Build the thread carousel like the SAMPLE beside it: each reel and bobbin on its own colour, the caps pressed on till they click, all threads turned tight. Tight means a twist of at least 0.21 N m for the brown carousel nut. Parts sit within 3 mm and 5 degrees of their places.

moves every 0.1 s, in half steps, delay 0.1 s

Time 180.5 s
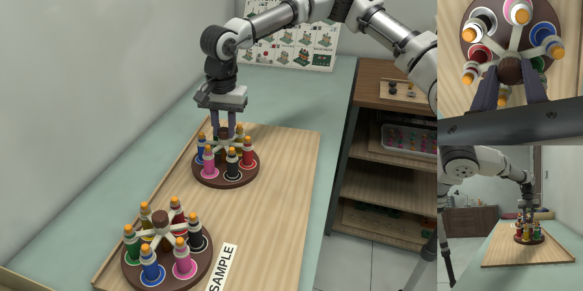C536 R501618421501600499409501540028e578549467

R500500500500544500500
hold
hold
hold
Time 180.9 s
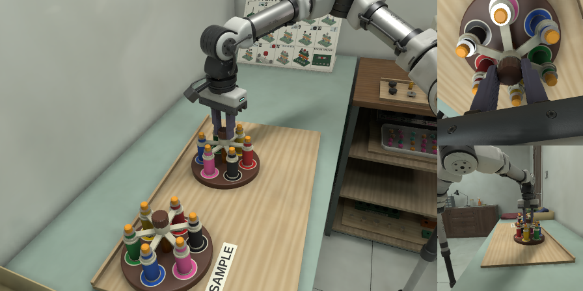C536 R501618421501600499423501563028e578546465

R500500500500500500513
hold
hold
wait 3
R500500500500484500500
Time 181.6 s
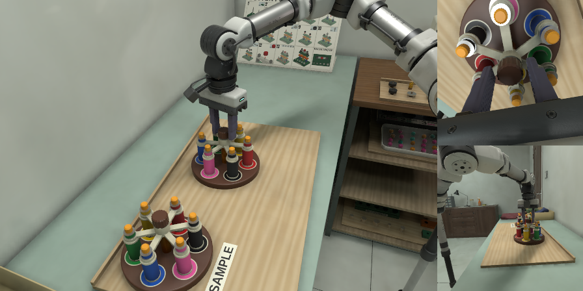C536 R501618421501600499423501563041e578546466

R500500500500458500500
R500500500500428500500
R500500500500400500500e496534513
R500500502500384500500
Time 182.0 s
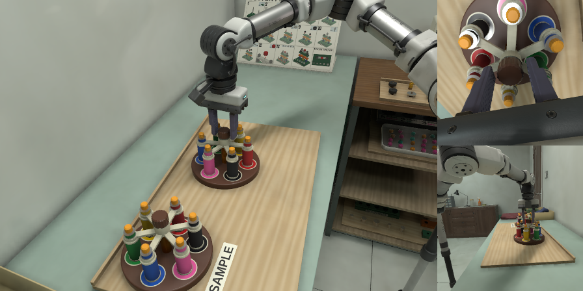C536 R501618421501600499408501539041e578548466

R500502500500380500500
R500500500500380500500
R500500500500378500500
R498500500498378500500
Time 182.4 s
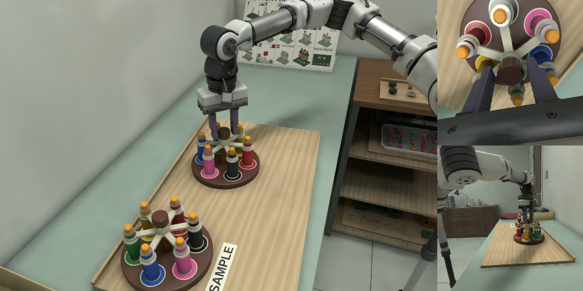C536 R501618421501600499410500456041e577555469

R500500500498378500500
R500500500500378500500
R500500500500378500500
R500500500500380500500
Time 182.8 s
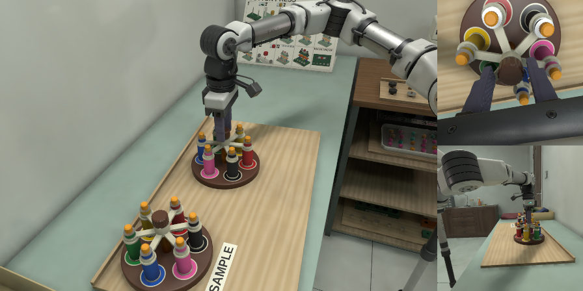C536 R501618421501600499477499403041e577561470

R500500500500380500500
R500500500500378502500
R500500500498378500500
R500500500500378500500
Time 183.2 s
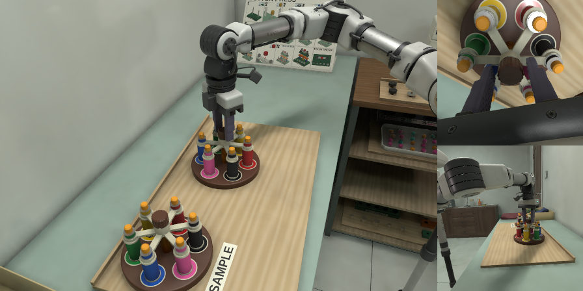C536 R500618421500600499560499420041e576565470

R500500498500378500500
R500502500500378500500
R500500500500380500500
R500500500500380500500
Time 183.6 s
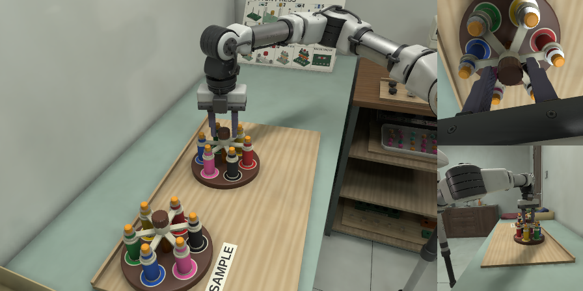C536 R501618421501600499600499496041e575568471

R500500500500378500500
R500500500500378500500
R500500500500378500500e494522499
R500500500500378500500
